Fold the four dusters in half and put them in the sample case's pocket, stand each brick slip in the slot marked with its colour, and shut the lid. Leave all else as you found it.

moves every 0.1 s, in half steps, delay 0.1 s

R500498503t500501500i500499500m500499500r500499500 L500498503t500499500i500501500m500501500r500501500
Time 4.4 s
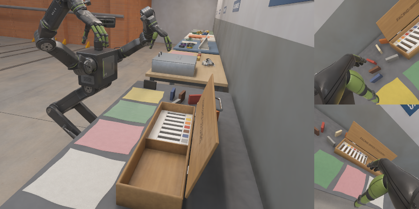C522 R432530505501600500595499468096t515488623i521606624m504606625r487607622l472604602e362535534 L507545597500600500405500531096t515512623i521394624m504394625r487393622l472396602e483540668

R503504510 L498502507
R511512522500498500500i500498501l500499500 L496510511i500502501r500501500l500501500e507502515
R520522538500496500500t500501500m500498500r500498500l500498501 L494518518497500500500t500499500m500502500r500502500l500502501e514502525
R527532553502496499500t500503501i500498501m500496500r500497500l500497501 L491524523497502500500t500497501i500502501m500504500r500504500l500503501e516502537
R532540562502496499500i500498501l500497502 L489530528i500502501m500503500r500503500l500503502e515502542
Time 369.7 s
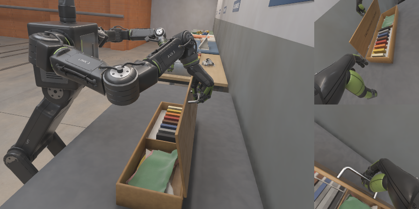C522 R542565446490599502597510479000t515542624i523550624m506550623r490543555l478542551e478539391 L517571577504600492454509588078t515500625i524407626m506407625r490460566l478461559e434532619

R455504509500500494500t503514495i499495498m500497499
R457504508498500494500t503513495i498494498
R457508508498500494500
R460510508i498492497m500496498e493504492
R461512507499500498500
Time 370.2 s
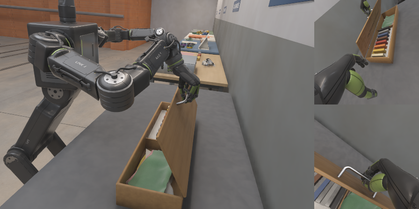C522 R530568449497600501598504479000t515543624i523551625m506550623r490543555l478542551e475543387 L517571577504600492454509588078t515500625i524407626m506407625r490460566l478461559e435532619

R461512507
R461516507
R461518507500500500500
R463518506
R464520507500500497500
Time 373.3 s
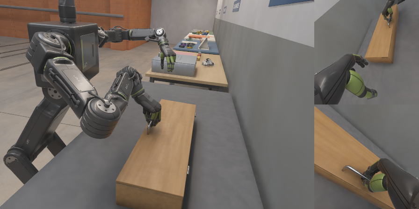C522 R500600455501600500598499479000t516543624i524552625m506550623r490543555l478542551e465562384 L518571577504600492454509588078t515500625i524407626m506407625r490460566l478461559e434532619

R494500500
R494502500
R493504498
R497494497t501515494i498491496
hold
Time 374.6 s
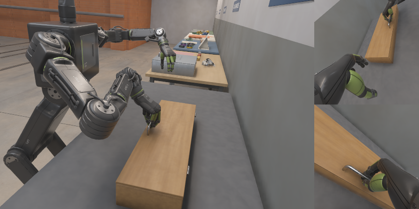C522 R500601455501600500598499479000t516544624i524553625m506550624r490543555l478542551e465562384 L518571577504600492454509588078t515500625i524407626m506407625r490460566l478461559e435532619

Rt500493500i500506500m500507500r500499501l500500501
Rt499481501i501516500m501519501r500498504l500498504
Rt499482500i500516499m500517501r500497505l500499503
Ri500512500m500513501r500499506l501498505
Ri499505500l500500503
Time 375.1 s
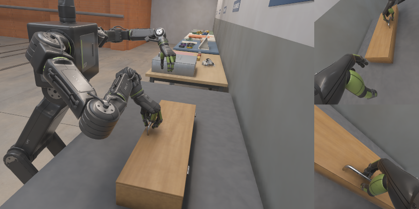C522 R500601455501600500598499479024t515528625i524567625m507567624r490541559l478540554e465562384 L517571577504600492454509588078t515500625i524407626m506407625r490460566l478461559e435532619

Rt500498500r500500502l500500503
Rr500500502l500500502
Rr500500502
R499496498t500497500i500502500m500503500r500500502
R499488498r500500502l501500501
R499478498t500494500i500506500m500506500
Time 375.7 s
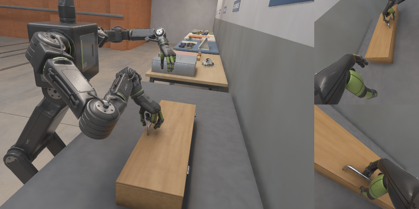C522 R500601455501600500598499479036t515522624i523573625m507572625r490541564l478540558e465562384 L517571577504600492454509588078t515500625i524407626m506407625r490460566l478461559e435532619

R499468498
R502460499t500492500i500508500m500508500l500499501
R505456496
R506456495t500493500i500507500m500507500
R508456493499500498500t500494500i500506500m500506500e514472498
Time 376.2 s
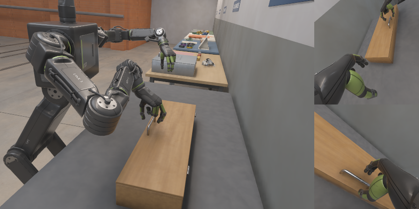C522 R501592455501600500598499479053t515513624i523581625m507581625r490541566l479539560e467559385 L517571577504600492454509588078t515500625i524407626m506407625r490460566l478461559e435532619

R509454492499500496500t500493500i500506500m500506500e516458494
R511456488499500496500t500493500i500506500m499506500e512448487
R513458484499500496500t500493500i500506500m499506500e507450486
R514464483499500496500t500494500i500506500m500506500e501464486
R514470485499500496500t500495500i500505500m500506500
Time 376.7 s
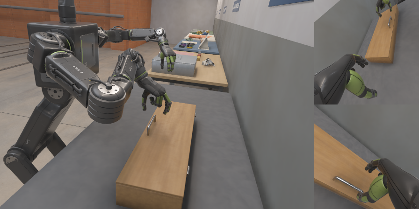C522 R504581453504600499598496479072t515503624i524591625m506590625r490541566l478539560e470548383 L518571577504600492454509588078t515500625i524407626m506407625r490460566l478461559e435532619

R509476489499500496500
R506482492t500498500m500502500
hold
hold
hold
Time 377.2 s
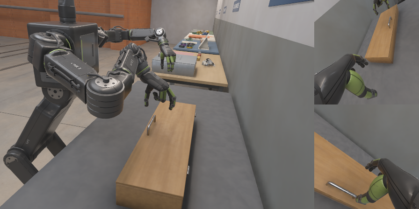C522 R507576450507600498598493479083t515498624i524595625m506596625r490541566l478539560e470544381 L517571577504600492454509588078t515500625i524407626m506407625r490460566l478461559e435532619

R497498497
hold
B495500500
B485500500
B472500500
R487494500500500497500 B459500500
B448500500
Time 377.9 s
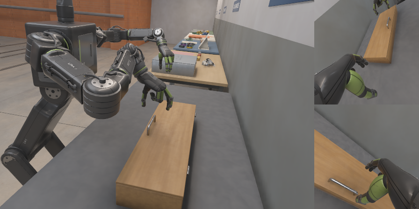C522 R502577451506600498598494479083t515498624i524596625m506596625r490541566l478539560e464544381 L513572577504600492454509588078t515500625i524407626m506407625r490460566l478461559e428532619

R490496498 B441500500
B438500500
B438500500
B441500500
B447500499
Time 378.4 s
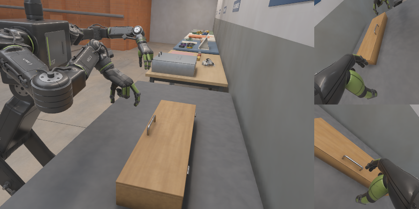C522 R469576453507600498597492479083t515498624i524596625m506596625r490541566l478539560e433544383 L480571580504600492454509588078t515500625i524407626m506407625r490460566l478461559e398532621

R502500499 B457500499
B468500500
B481500501
hold
hold
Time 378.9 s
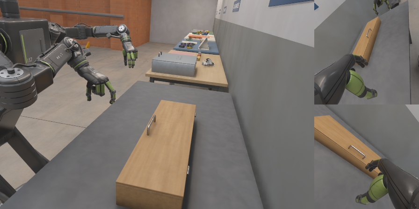C522 R448575454508600498597492479083t515498624i524596625m506596625r490541566l478539560e412545385 L459571581505600492454509588078t515500625i524407626m506407625r490460566l478461559e377532623

hold
hold
hold
hold
hold
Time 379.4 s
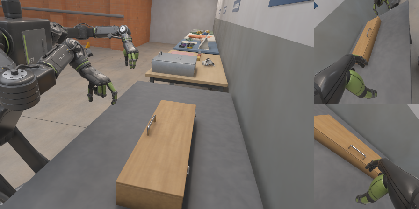C522 R450576454507600498597493479083t515498624i524596625m506596625r490541566l478539560e412545385 L461571581504600492454509588078t515500625i524407626m506407625r490460566l478461559e377532623

hold
hold
hold
hold
hold
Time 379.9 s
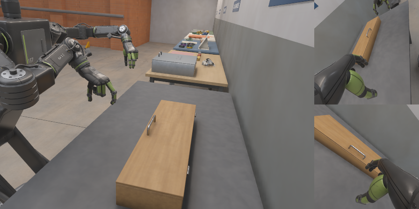C522 R449576454507600498597493479083t515498624i524596625m506596625r490541566l478539560e412545385 L460571581504600492454509588078t515500625i524407626m506407625r490460566l478461559e377532623

hold
hold
hold
hold
hold
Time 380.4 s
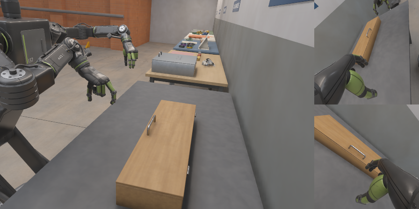C522 R449576454507600498597493479083t515498624i524596625m506596625r490541566l478539560e412545385 L460571581504600492454509588078t515500625i524407626m506407625r490460566l478461559e377532623

hold
hold
hold
hold
